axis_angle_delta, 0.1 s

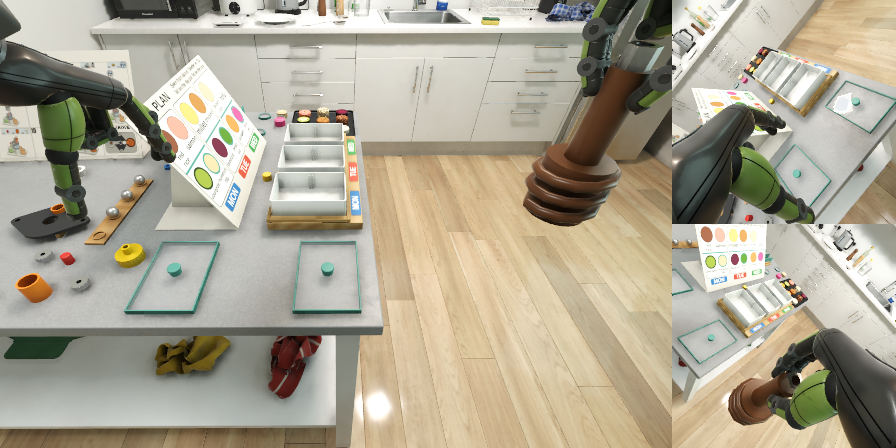R 370 -223 1247, 2 6 -100, 94 35 4, 18, tips 15 28 124, 24 60 125, 6 62 125, -10 43 56, -22 42 51. L 402 223 1142, 0 0 -100, -94 34 0, 96, tips 15 10 124, 24 -104 125, 6 -104 125, -10 -40 66, -22 -39 59. Base. Head 0 41. Camera 106 -2 1336, 75 0 -66, 0 -100 0

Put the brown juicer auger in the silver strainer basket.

right position: 0.0 0.1 0.1; rotation: -1.00 -0.04 -0.02 0.1; gripper: 0.3; thumb: 0.2 2.8 -1.1; index: -0.3 -1.4 -0.5; middle: 0.0 -1.4 -0.7; ring: 0.0 0.0 0.0; little: 0.1 -0.1 0.1
left position: 0.0 0.0 0.0; rotation: -0.95 -0.27 -0.14 0.1; thumb: 0.0 0.0 0.0; index: 0.0 0.0 0.0; ring: 0.0 0.0 0.0; little: 0.0 0.0 0.0
base: 0.2 3.8 0.0
head: -0.1 0.1
